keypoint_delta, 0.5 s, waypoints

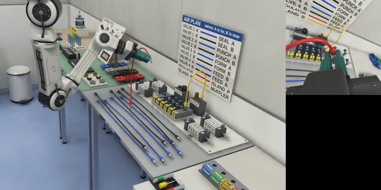R 43 446 1374, 91 39 15, 38 -64 -67, 12. Base. Camera 1615, 2 42 91, 100 -5 0

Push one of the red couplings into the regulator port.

R576510642493493526485521535 B500500500
